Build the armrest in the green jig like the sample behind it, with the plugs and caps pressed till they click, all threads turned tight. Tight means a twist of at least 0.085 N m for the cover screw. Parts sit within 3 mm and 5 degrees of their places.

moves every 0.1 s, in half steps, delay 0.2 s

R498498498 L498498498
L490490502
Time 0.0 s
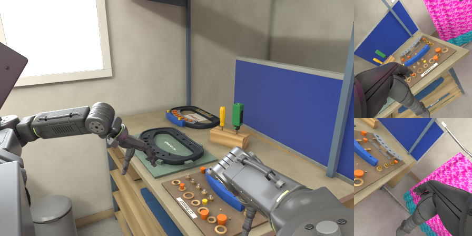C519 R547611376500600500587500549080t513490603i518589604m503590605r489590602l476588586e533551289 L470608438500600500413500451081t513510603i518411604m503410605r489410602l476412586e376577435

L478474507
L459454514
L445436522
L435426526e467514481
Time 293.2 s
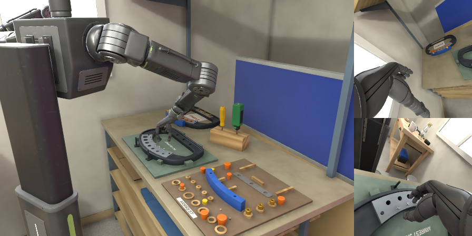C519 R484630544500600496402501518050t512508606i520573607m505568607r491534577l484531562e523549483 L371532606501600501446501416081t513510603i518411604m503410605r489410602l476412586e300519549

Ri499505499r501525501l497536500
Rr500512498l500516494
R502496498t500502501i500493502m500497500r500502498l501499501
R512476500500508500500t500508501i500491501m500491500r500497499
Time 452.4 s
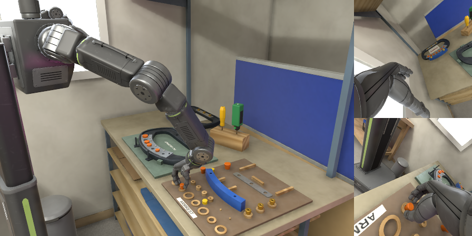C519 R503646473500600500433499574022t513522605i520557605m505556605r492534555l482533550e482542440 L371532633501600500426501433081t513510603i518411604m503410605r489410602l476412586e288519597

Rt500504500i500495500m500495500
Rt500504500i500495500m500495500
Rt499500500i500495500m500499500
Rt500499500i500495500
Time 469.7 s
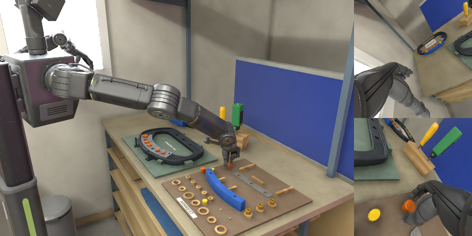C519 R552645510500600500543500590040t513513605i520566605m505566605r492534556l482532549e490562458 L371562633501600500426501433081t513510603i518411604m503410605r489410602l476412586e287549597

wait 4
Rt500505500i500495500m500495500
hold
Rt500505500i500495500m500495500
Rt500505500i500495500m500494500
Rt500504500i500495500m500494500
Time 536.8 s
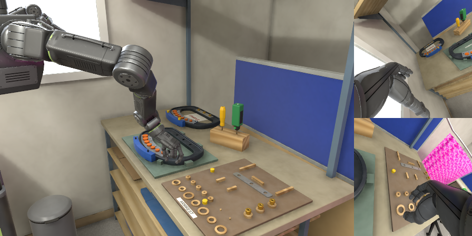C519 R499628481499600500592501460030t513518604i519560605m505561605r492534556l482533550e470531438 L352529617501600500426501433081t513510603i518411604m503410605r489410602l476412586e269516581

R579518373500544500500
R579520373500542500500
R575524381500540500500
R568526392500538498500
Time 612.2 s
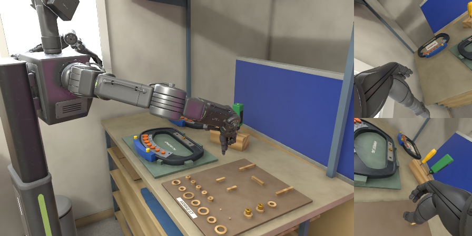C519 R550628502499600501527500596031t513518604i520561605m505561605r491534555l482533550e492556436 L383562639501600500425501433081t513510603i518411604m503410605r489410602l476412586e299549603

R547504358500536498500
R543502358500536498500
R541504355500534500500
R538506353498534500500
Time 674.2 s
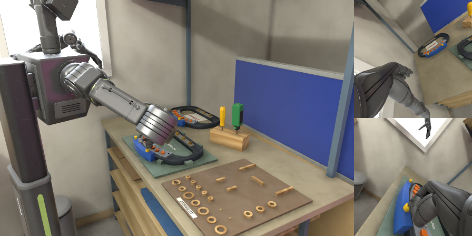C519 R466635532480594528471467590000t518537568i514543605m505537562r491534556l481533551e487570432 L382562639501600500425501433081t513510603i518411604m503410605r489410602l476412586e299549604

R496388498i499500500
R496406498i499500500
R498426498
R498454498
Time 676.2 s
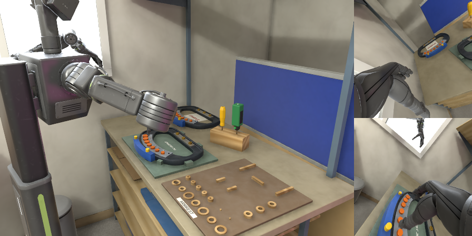C519 R466611532481594528471467590077t513494605i517586605m504582606r489579604l476570592e487560428 L383562639501600500425501433081t513510603i518411604m503410605r489410602l476412586e299549604

Rm500504500l500504498
hold
hold
Rl500501499
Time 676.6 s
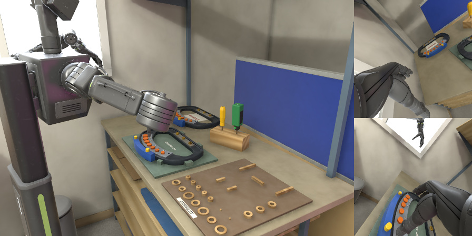C519 R466611532481594528471467590080t513489603i518586605m503590605r489589602l476587586e487560428 L383562639501600500425501433081t513510603i518411604m503410605r489410602l476412586e299549604

hold
hold
hold
hold
hold
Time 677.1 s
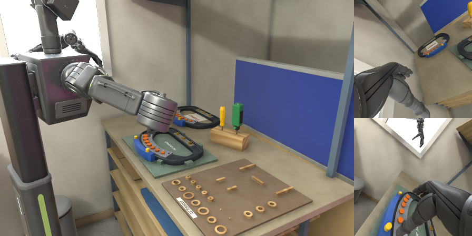C519 R466611532481594528471467590080t513489603i518586605m503590605r489589602l477585587e487560428 L383562639501600500425501433081t513510603i518411604m503410605r489410602l476412586e299549604

hold
hold
hold
hold
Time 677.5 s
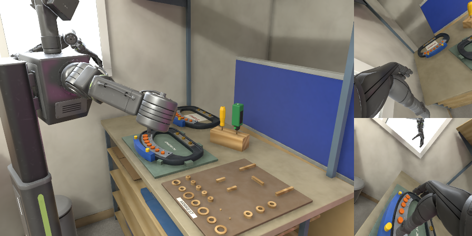C519 R466611532481594528471467590080t513489603i518586605m503590605r489589602l477585587e487560428 L383562639501600500425501433081t513510603i518411604m503410605r489410602l476412586e299549604

hold
hold
hold
hold
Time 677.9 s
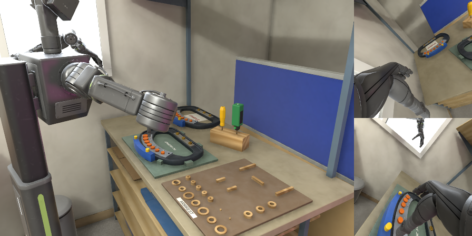C519 R466611532481594528471467590080t513489603i518586605m503590605r489589602l477585587e487560428 L383562639501600500425501433081t513510603i518411604m503410605r489410602l476412586e299549604

done
